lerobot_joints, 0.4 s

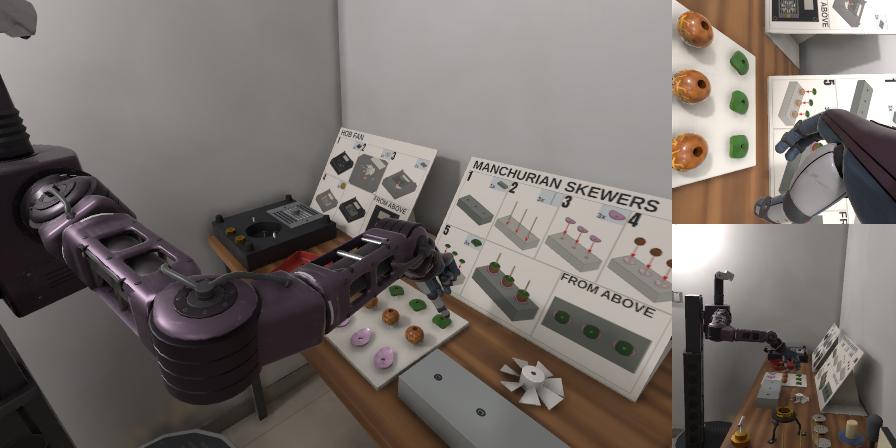R joints 116 101 -119 94 79 -42 -36, 419 -557 97, 18 -46 -87, 92 39 -1, 46, tips 13 10 105, 20 68 106, 6 69 106, -8 33 56, -18 32 50. Torso joints 643. Base. Camera -71 -706 491, 71 55 -44, 59 -81 -5
{"j1.pos": 115.9, "j2.pos": 101.0, "j3.pos": -118.9, "j4.pos": 94.4, "j5.pos": 79.0, "j6.pos": -41.7, "j7.pos": -35.6, "grip.pos": 57, "thumb_x.pos": 12.8, "thumb_y.pos": 10.2, "thumb_z.pos": 104.8, "index_x.pos": 20.3, "index_y.pos": 68.1, "index_z.pos": 105.6, "middle_x.pos": 5.7, "middle_y.pos": 68.7, "middle_z.pos": 105.5, "ring_x.pos": -8.4, "ring_y.pos": 33.5, "ring_z.pos": 55.8, "little_x.pos": -18.2, "little_y.pos": 32.5, "little_z.pos": 50.5, "t1.pos": 642.9, "forward.pos": 0.0, "left.pos": 0.0, "turn_left.pos": 0.0}

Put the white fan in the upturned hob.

{"j1.pos": 112.8, "j2.pos": 94.7, "j3.pos": -119.6, "j4.pos": 72.6, "j5.pos": 87.5, "j6.pos": -36.6, "j7.pos": -41.3, "grip.pos": 57, "thumb_x.pos": 12.8, "thumb_y.pos": 9.7, "thumb_z.pos": 104.7, "index_x.pos": 20.3, "index_y.pos": 68.1, "index_z.pos": 105.7, "middle_x.pos": 5.7, "middle_y.pos": 69.5, "middle_z.pos": 105.5, "ring_x.pos": -8.4, "ring_y.pos": 33.4, "ring_z.pos": 55.7, "little_x.pos": -18.0, "little_y.pos": 32.5, "little_z.pos": 50.6, "t1.pos": 642.8, "forward.pos": 0.0, "left.pos": 0.0, "turn_left.pos": 0.0}
